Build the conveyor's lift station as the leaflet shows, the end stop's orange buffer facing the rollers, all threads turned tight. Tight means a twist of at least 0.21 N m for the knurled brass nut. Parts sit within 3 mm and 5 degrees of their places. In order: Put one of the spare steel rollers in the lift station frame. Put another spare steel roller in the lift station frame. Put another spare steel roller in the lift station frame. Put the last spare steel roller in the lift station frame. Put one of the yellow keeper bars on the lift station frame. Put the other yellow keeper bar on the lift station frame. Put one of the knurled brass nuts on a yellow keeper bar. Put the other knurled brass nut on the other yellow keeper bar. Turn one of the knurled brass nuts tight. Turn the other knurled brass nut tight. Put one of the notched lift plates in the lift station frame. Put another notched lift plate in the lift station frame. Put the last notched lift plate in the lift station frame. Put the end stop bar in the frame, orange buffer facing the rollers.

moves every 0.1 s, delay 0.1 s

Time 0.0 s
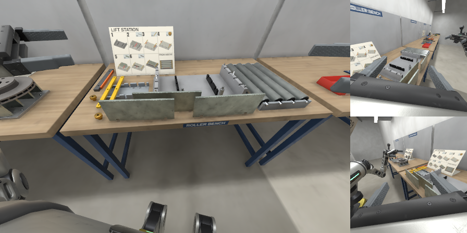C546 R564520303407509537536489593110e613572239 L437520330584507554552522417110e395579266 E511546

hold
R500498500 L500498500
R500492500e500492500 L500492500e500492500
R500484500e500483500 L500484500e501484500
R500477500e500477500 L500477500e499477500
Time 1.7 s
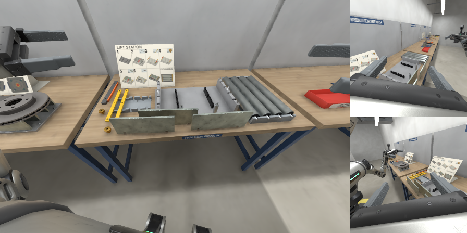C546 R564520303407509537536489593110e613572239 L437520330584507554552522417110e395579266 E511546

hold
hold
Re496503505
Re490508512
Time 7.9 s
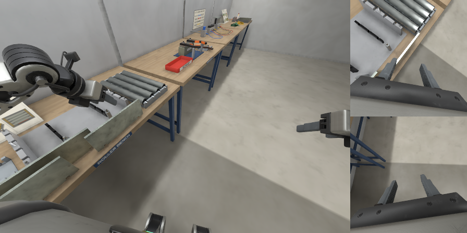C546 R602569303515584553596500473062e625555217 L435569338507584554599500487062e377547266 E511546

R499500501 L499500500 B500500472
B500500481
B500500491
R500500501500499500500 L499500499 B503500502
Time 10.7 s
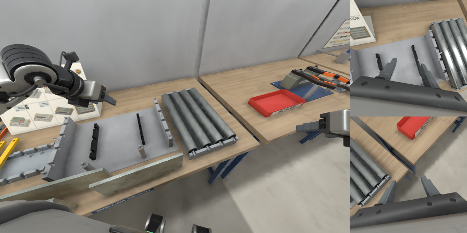C546 R602569304514584553596500474062e625554218 L434569337507584554599500487062e377547266 E511546

hold
L506495502500499500500
L513491506500497500500e509503523
L524497511501494500500e525527539
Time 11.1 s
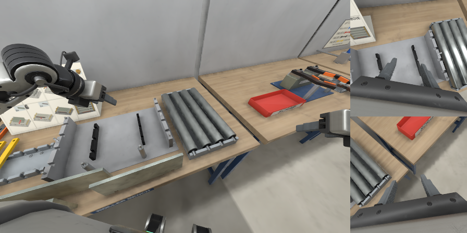C546 R602569304514584553596500474062e625554218 L435569337507584554599500487062e377546267 E511546

L536507515501493500500
L543512517501492500500e544528549
L546513518501491500500e541511545
L548514519502490500500e540500542
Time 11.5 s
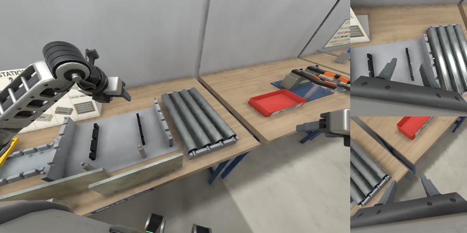C546 R602569304514584553596500474062e625554218 L449570343501583556600500498062e391558285 E511546

L548514519502490500500e540495539
L548514518501490500500e542491536
L548515518501490500500e543487533
L547515518501491500500e544484529
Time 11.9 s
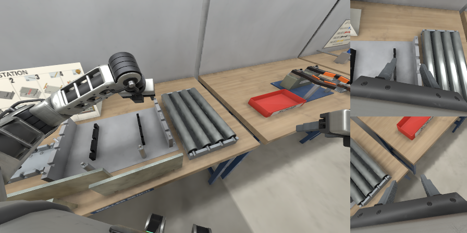C546 R602569304514584553596500474062e625554218 L469576352492582557599500513062e409557303 E511546

L547515518501491500500e546483525
L547515518501491499500e549479522
L546515517501491499500e548479517
L535515514501493499500e539482511
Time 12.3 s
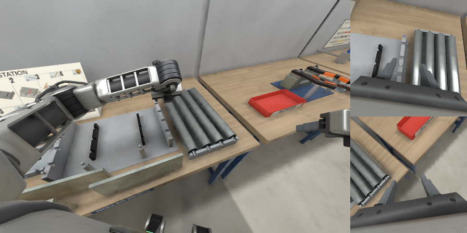C546 R602569304514584553596500474062e625554218 L489582360483581557596501527062e429549314 E511546

L521517508500496499500e524494504
L509514503499498499500e511500501
Le504502500
L501501500
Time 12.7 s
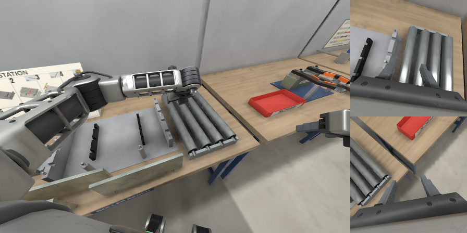C546 R602569304514584553596500474062e625554218 L500588364479580556594500535062e441545317 E511546

hold
L500501500
L500508500
L500519500
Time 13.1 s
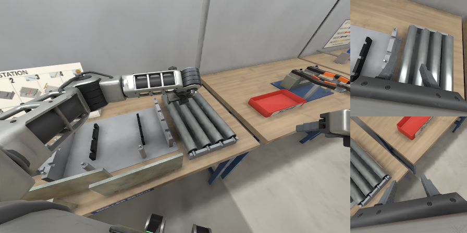C546 R602569304514584553596500474062e625554218 L500588364479580556594500535062e441545317 E511546

L500530500
L499538500
L499539500
L500537500
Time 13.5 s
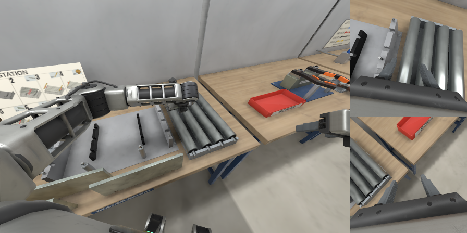C546 R602569304514584553596500474062e625554218 L500602364479580556594500535062e441550316 E511546

L501534500
L500530499
L500524499
L500517500
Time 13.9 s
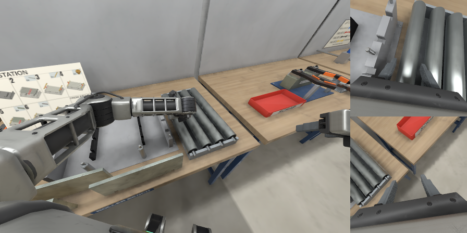C546 R602569304514584553596500474062e625554218 L500616364479580556594500535062e443557313 E511546

L500511500
hold
hold
L500500500500500500460
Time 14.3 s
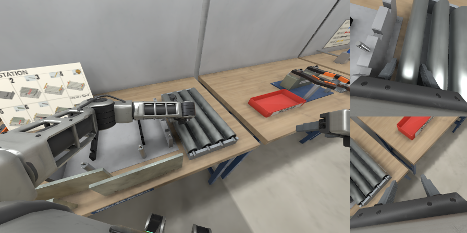C546 R602569304514584553596500474062e625554218 L500620364479580556594500535062e444559312 E511546

L500500500500500500460
L500500500500500500490
L500500500500500500490
L500500500500500500490
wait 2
L500489500
L500476500
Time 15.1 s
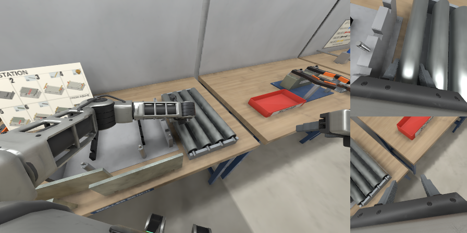C546 R602569304514584553596500474062e625554218 L500620364479581556594500534050e444559312 E511546

L500457502
L501444500
L499440500501501500500
L496443500501503500500
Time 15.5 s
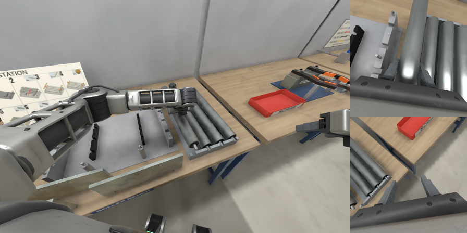C546 R602569304514584553596500474062e625554218 L500602364480581555594500534050e442553314 E511546

L485457501501509500500
L474472502502515500500
L466486502501517500500
L466493501501517500500
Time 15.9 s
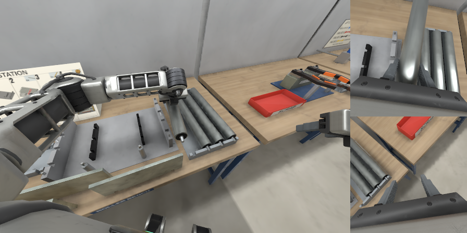C546 R602569304514584553596500474062e625554217 L492588364490580559598500517050e430545315 E511546

L467497501501517501500e453492483
L468497501501518501500e455490480
L467497501500517500500
L467497500500516500500
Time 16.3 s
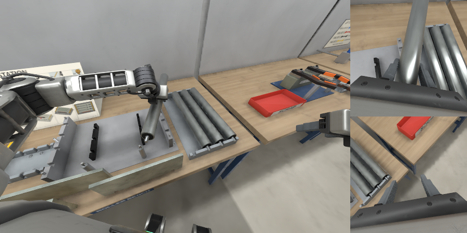C546 R602569304514584553596500474062e625554217 L479587365504580559600500493050e409542308 E511546

L467497499501516500500
L467497499501517500500
L466497499500517500500
L466497500500517501500
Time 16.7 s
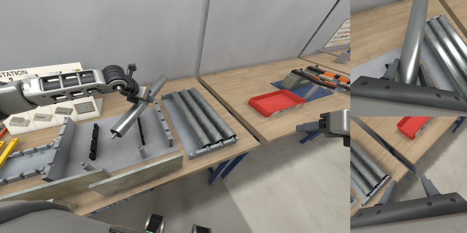C546 R602569304514584553596500474062e625554218 L464587365522581555593500463050e393539296 E511546

L466497500501518501500
L466497500501518500500
L466497499501517500500
L466498499501517500500
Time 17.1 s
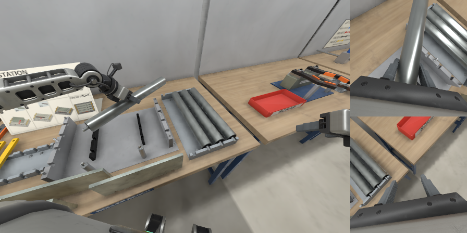C546 R602569304514584553596500474062e625554218 L449587365537581546579499438050e384536285 E511546

L466498498501517501500
L465497499501517501500
L466497499500518501500
L466499498500518500500
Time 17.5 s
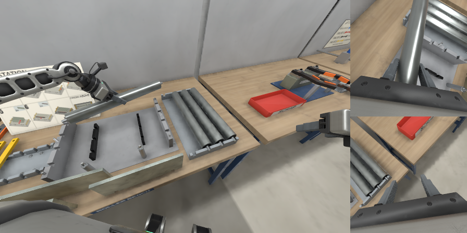C546 R602569304514584553596500474062e625554218 L434587364548580535559500419050e380535279 E511546

L468505498501517500500
L471514498501515500500
L481527499500509501500
L492536499500503501500
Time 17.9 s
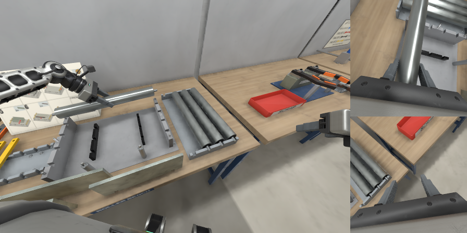C546 R602569304514584553596500474062e625554218 L421592364556580522537500407050e381537280 E511546

L498534499
L500524499e504506508
L500511499e503502507
Le501500504
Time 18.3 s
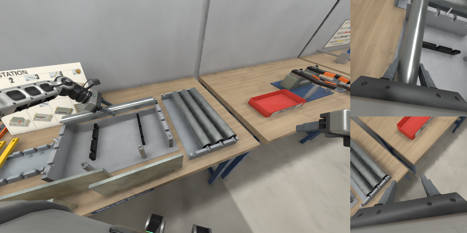C546 R602569304514584553596500474062e625555217 L420606363555580521536500407050e383541282 E511546

hold
L499497499500501500500
hold
hold
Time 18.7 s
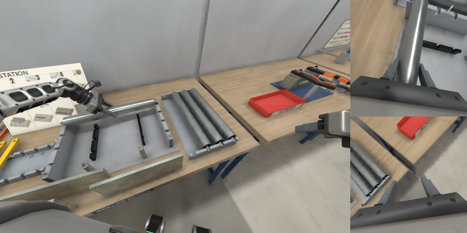C546 R602570304514584553596500474062e625555217 L420607363555581521535500406050e384542283 E511546

hold
hold
L500497499500501499500
L500496499
hold
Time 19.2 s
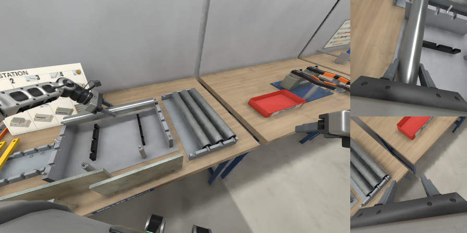C546 R602570304514584553596500474062e625555217 L420607363556580520534500406050e384542283 E511546

hold
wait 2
L500499499
L500502499
L500504499
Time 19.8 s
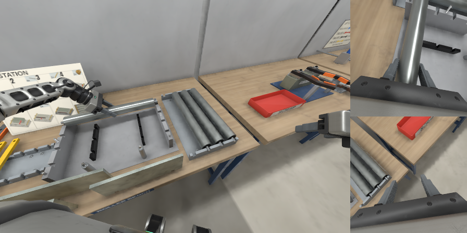C546 R602570304514584553596500474062e625555217 L421607363556580520534500406050e384542283 E511546

L500503499
L500503499
L500503500
L500503500
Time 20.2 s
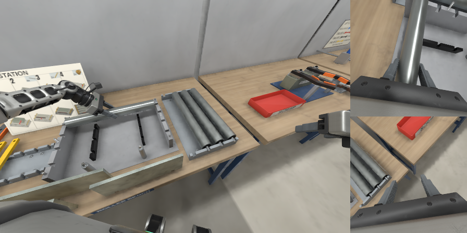C546 R602570304514584553596500474062e625555217 L421610363556580520534500406050e384543284 E511546

L500502500
L499503499
L499502499
L499500499
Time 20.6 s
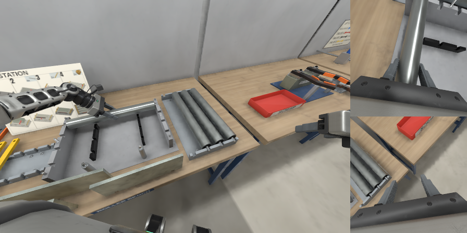C546 R602570304514584553596500474062e625555217 L420612363556580520534500406050e385544284 E511546

hold
hold
L501501500500500500510
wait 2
L499501499500500500500
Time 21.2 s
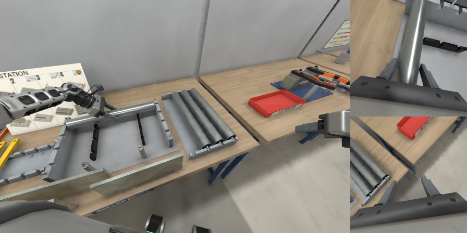C546 R602570304514584553596500474062e625555217 L421612364556580520534500406060e385544285 E511546

hold
hold
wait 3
L500501500
hold
